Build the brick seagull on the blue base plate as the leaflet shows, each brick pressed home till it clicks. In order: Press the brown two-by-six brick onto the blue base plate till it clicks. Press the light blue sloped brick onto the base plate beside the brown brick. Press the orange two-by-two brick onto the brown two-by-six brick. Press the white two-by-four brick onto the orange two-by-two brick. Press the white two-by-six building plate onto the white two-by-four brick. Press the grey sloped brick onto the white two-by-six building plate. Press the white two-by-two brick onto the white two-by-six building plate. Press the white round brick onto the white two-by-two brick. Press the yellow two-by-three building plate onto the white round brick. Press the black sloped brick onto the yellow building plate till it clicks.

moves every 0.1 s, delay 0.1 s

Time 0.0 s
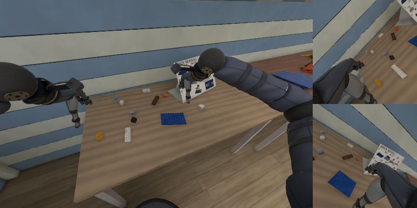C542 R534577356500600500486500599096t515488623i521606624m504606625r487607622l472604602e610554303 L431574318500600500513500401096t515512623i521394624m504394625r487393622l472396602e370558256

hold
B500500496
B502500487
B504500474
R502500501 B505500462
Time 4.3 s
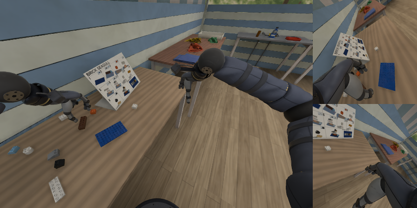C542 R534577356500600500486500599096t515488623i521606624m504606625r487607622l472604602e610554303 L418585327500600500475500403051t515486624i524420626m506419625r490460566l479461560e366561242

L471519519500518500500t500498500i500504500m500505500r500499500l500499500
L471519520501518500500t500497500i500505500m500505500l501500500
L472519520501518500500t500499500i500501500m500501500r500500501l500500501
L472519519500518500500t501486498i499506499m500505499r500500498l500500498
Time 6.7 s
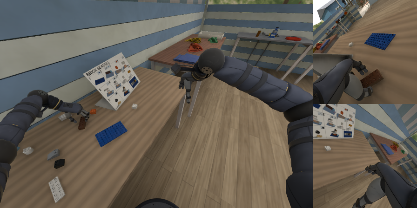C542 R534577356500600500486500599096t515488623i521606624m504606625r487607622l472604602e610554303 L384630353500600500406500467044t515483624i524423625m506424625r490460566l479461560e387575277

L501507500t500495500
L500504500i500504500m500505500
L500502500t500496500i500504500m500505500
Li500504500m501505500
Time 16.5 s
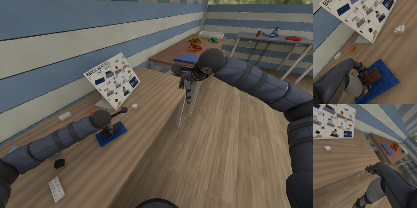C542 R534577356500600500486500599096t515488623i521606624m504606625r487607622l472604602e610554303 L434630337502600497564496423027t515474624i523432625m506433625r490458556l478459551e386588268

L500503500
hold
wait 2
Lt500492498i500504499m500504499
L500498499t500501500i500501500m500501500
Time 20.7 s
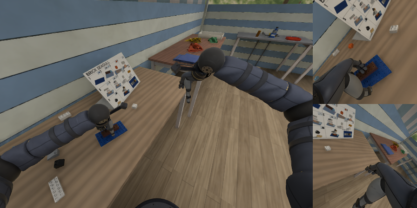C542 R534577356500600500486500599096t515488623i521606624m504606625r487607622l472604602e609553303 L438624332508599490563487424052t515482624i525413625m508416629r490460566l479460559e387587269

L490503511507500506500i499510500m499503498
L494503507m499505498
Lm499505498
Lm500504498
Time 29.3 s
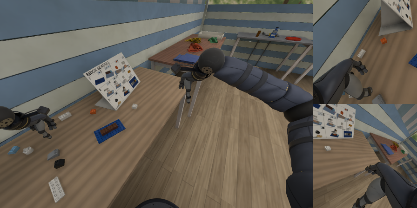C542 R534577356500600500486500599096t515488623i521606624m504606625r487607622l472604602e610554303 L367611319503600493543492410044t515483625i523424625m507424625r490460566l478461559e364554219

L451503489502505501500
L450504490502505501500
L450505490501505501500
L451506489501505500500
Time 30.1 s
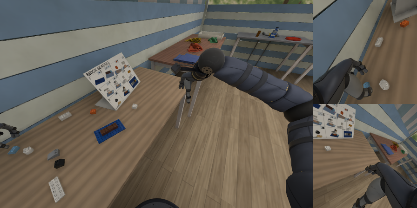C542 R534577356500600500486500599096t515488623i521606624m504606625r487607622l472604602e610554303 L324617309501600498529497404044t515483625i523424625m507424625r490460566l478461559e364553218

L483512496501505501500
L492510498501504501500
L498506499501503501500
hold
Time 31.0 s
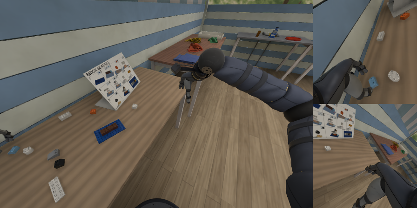C542 R534577356500600500486500599096t515488623i521606624m504606625r487607622l472604602e610554303 L318622308500600500522500402044t515483625i523424625m507424625r490460566l478461559e364556220

L499516501
L500518501
L500516500500501500500
L500512500t500497500i500503500m500504500
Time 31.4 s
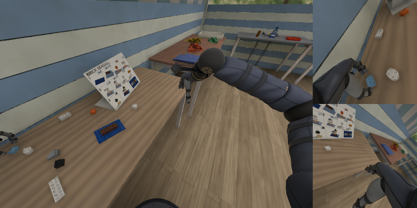C542 R534577356500600500486500599096t515488623i521606624m504606625r487607622l472604602e610554303 L317629308500600500521500402044t515483625i523424625m507424625r490460566l478461559e364559222

L500507500t500496500i500504500m500505500
L500504500t500496500i500504500m500505500
Lt500495500i500504500m500505500
Lt500495500i500504500m500505500
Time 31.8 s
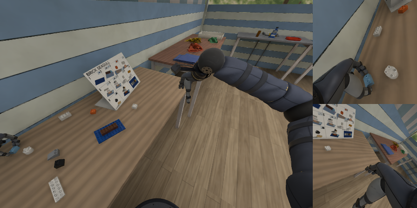C542 R534577356500600500486500599096t515488623i521606624m504606625r487607622l472604602e610554303 L317632308500600500520500402036t515479625i523428625m507429625r490460566l478461559e364561223

L500500500t500495500i500504500m500505500
Lt500495500i500504500m500505500
Lt500500499i500504501m499500500
Lt500494499i500501500m500502499
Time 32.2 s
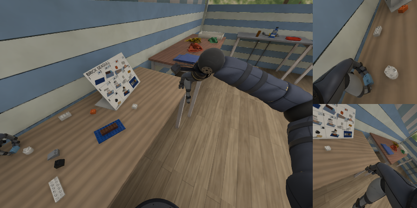C542 R534577356500600500486500599096t515488623i521606624m504606625r487607622l472604602e610554303 L317632308500600500520500402029t515476625i524432626m507432626r490460566l478461559e364561223

Lt501489497i500502499m500505498r500500498l501500498
L500496499500505500500t501484496i499504498m500507497r500500497
L500491500500510500500t501486497l501499497
L501484500500514500500i499506498m499508497r500500497
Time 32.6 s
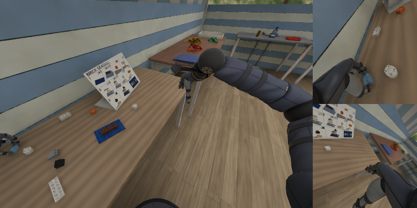C542 R534577356500600500486500599096t515488623i521606624m504606625r487607622l472604602e610554303 L317630308500600500510500401027t515474624i523432625m507432625r491460563l479460557e364561223

L502476501500517500500r500500497l500500498
L503466501500518500500l500500498
L505458502500519500500m500507498r500500497l500500498e499494511
L508452503500519500500
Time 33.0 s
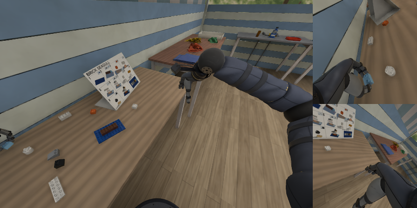C542 R534577356500600500486500599096t515488623i521606624m504606625r487607622l472604602e610554303 L319617309499600500486500401027t515475624i523432625m506433625r491460560l479460555e364560227

L512449506500518499500r499499497l500499498
L518450509499518499500
L522452513499519500500
L526456516499519500500r500499499l500499498
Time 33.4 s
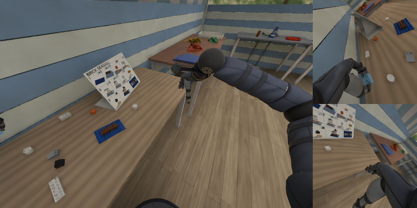C542 R534577356500600500486500599096t515488623i521606624m504606625r487607622l472604602e610554303 L327592314500600500455500411027t515474624i523432625m506433625r490459557l478459553e365558235

L530459518500519500500
L534463521500519500500
L536467523499518500500r500499499
L539471525499518500500
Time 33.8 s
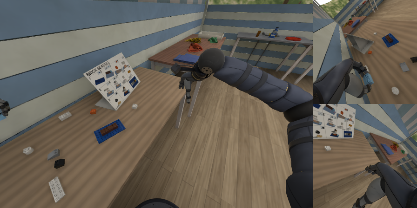C542 R534577356500600500486500599096t515488623i521606624m504606625r487607622l472604602e610554303 L340578322500600500434500425027t515474624i523432625m506433625r490458557l478458551e368554249

L541476527500519500500
L543480527500519499500
L545483527500518499500e516487532
L546487527500518500500
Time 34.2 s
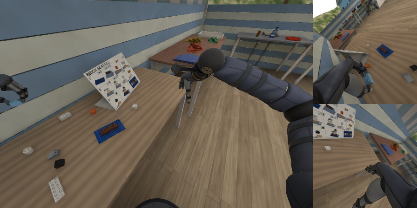C542 R534577356500600500486500599096t515488623i521606624m504606625r487607622l472604602e610554303 L359569334500600500415500447027t515474624i523432625m506433625r490458556l478458551e374550263

L547491526500518500500
L548495525500519500500
L549498524500519500500
L549502522500518500500
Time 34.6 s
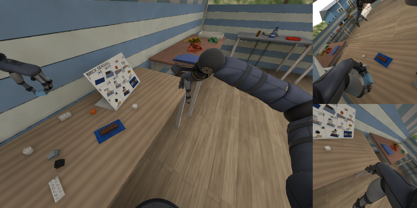C542 R534577356500600500486500599096t515488623i521606624m504606625r487607622l472604602e610554303 L382566347500600500403500476027t515474624i523432625m506433625r490458556l478458551e383547277

L550505520500518500500
L550509517500518499500
L550513515500519499500
L550518511500519500500e522508519
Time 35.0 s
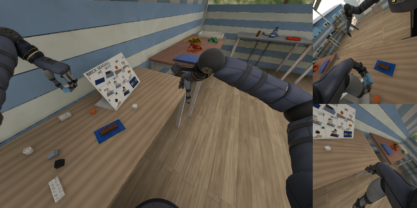C542 R534577356500600500486500599096t515488623i521606624m504606625r487607622l472604602e610554303 L401570354500600500400500501027t515474624i523432625m506433625r490458556l478458551e394548288

L549523508500518500500e519512515
L547527504500518500500e516514512
L544530501500519500500e515514509
L540535497500519500500e512517506
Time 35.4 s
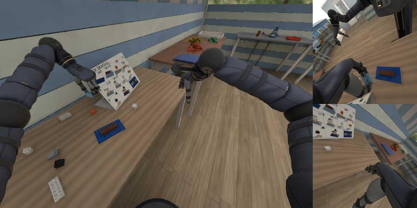C542 R534577356500600500486500599096t515488623i521606624m504606625r487607622l472604602e610553303 L422581357499600500404499529027t515474624i523432625m506433625r490458556l478458551e402553293

L537539494500518499500e510520505
L533542493500518499500e510518504
L527545492500518500500e511519504
L522548491500519500500e512520503
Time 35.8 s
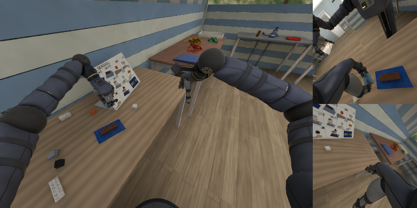C542 R534577356500600500486500599096t515488623i521606624m504606625r487607622l472604602e610554303 L437600354500600500416500555027t515474624i523432625m506433625r490458556l478458551e407562296

L517550491500519500500
L512546494500517499500
L506541496500515500500
L503532498500512500500
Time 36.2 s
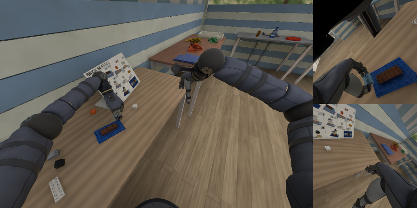C542 R534577356500600500486500599096t515488623i521606624m504606625r487607622l472604602e610554303 L443621351500600500434500575027t515474624i523432625m506433625r490458556l478458551e413571297

L501524499500508500500t500487497i500505499r500499500
L500515499
L500508499500501500500
L500503500
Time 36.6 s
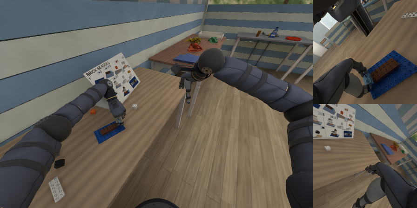C542 R534577356500600500486500599096t515488623i521606624m504606625r487607622l472604602e610554303 L443628351500600500440500580027t515474624i524432625m506433625r490457556l478458551e417573298

hold
hold
L499500500500499500500
L498501499
L498503499500499500500
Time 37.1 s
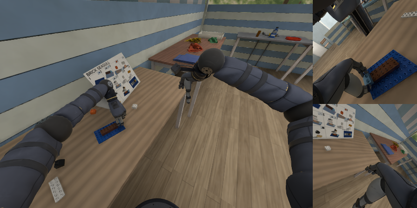C542 R534577356500600500486500599096t515488623i521606624m504606625r487607622l472604602e610554303 L443629351500600500439500579027t515474624i524432625m506433625r490457556l478458551e417574298

L499503500
L500503500
L501503500
L500503500
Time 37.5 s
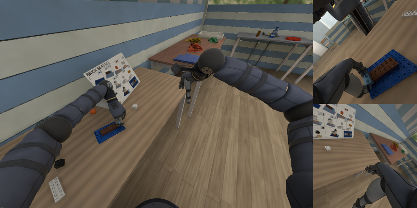C542 R534577356500600500486500599096t515488623i521606624m504606625r487607622l472604602e610554303 L442630351500600500439500579027t515474624i524432625m506433625r490457556l478458551e417574298

hold
hold
L500500500
L500498500
L500498499
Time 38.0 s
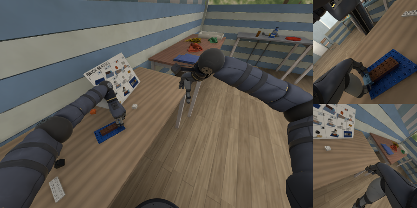C542 R534577356500600500486500599096t515488623i521606624m504606625r487607622l472604602e610554303 L442630351500600500439500579027t514474624i524432625m506433625r490457556l478458551e417574298

hold
L499500499
L499501499
L500502500
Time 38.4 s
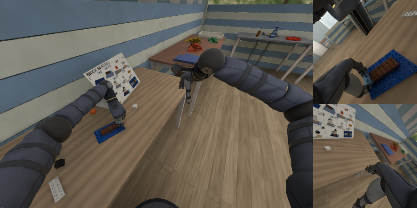C542 R534577356500600500486500599096t515488623i521606624m504606625r487607622l472604602e610554303 L442630351500600500439500579027t514474624i524432625m506433625r490457556l478458551e416574297

L500502500
L500502500
hold
hold
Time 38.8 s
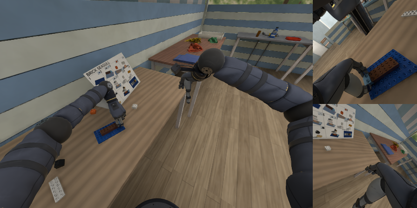C542 R534577356500600500486500599096t515488623i521606624m504606625r487607622l472604602e610554303 L442630351500600500439500579027t515474624i524432625m506433625r490457556l478458551e417575298

L500500500t501490498i499504499m500506498
L500498500t500497500i500501500m500502500
L500496500t500501500i500499500m500499500
L500492500t500502500i500498500m500498500
L500488500t500503500i500497500m500497500
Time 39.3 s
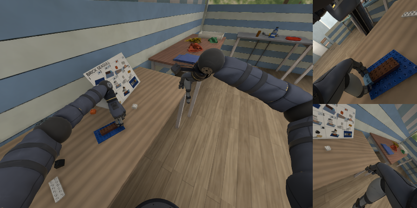C542 R534577356500600500486500599096t515488623i521606624m504606625r487607622l472604602e610554303 L442629351500600500439500579031t515476625i524431625m507431626r490457556l478458551e416574297

L499487502t500504500i500496500m500496500
L497490508501500501500m500495500r500501502l500502504
L496495513502500502500r500502506l500501503
L496501514r500501504l501502506
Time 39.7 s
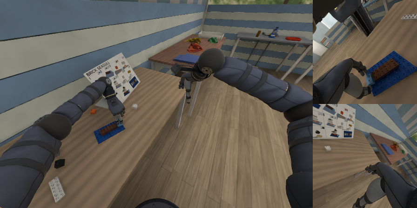C542 R534577356500600500486500599096t515488623i521606624m504606625r487607622l472604602e610554303 L441625355499600501439498579039t515480625i524427625m507426626r490459560l478460554e419571299

L497503512502500501500l500500503
L498504507r500500502l500500503
L499505502l500500502
L499506500
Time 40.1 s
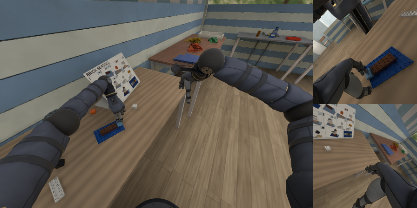C542 R534577356500600500486500599096t515488623i521606624m504606625r487607622l472604602e610554303 L440627357498600503439497579039t515480625i524428625m507425626r490459562l478460558e425569302

L500507500i500499501r500500502
L500509500l501500501
L499511501i500497501r500500502
L498514502i500495501
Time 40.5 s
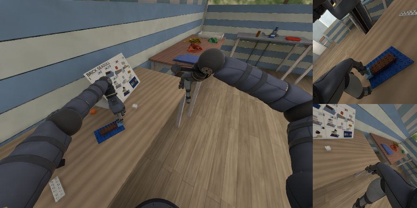C542 R534577356500600500486500599096t515488623i521606624m504606625r487607622l472604602e609554304 L440627358498600502439497579038t515480625i524430625m507425626r490459564l479460559e426569303

L498517503i500494501r500501501l500501501
L498519503i500494502r500501501
L497521503i500493502
L497522503i501492503
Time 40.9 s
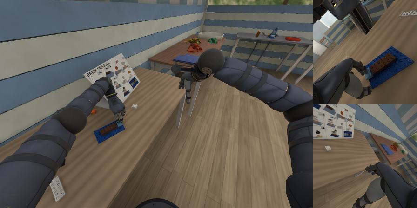C542 R534577357500600500486500599096t515488623i521606624m504606625r487607622l472604602e609554304 L440627358499600501439498579038t515480625i523430624m507425626r490460566l479461560e430568305

Li501490503
Li501489503
Li501488503
L497521504i501487503
L496518505i501486503
L495515506i501485503
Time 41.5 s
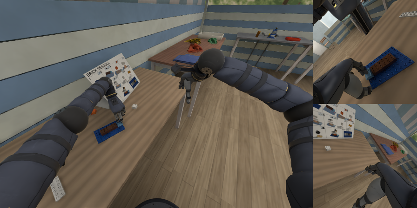C542 R534577357500600500486500599096t515488623i521606624m504606625r487607622l472604602e609554304 L440627358499600501439499579038t515480625i523430625m507425626r490460566l479461560e431567305

L496511506i501485502
L496508506
L497505505i502487501
L498503503i502490501
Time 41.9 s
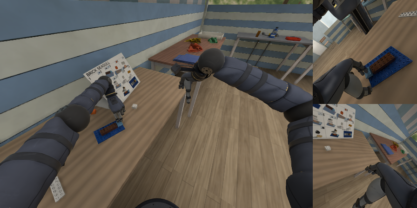C542 R534577356500600500486500599096t515488623i521606624m504606625r487607622l472604602e609554303 L439626359498600502439498579042t515480625i523423626m507425626r490460566l479461560e434566305

L499500501i502493500
L499497501t500502500i501494500m500498500
L499495501i500497499
L501493500i499504499
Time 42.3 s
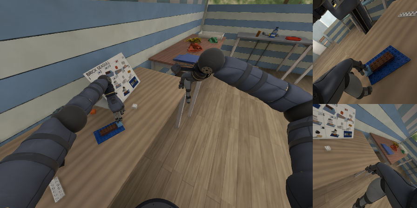C542 R534577356500600500486500599096t515488623i521606624m504606625r487607622l472604602e610554303 L439625359498600502439497579047t515481625i525415627m507424626r490460566l479461560e430566304

L504495493499500500500i499508499
L506498485498500499500i499508500e466510488
L506502481498500498500i499505500
L506504481
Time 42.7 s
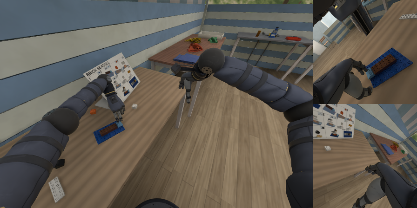C542 R534577356500600500486500599096t515488623i521606624m504606625r487607622l472604602e609554303 L441623355498600501439498579044t515482625i524423626m507423626r490460566l479461560e418570299

L505502488499500499500
hold
hold
hold
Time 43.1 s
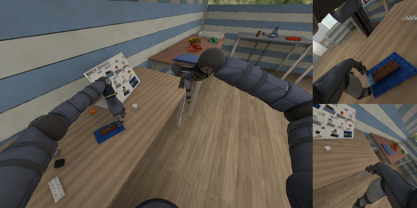C542 R534577356500600500486500599096t515488623i521606624m504606625r487607622l472604602e609554303 L442624351500600500439500579044t515482625i523424626m507423626r490460566l479461560e414572297

L500502499500499500500
L501503498500498500500
L502505497500497500500
L502508497500497500500
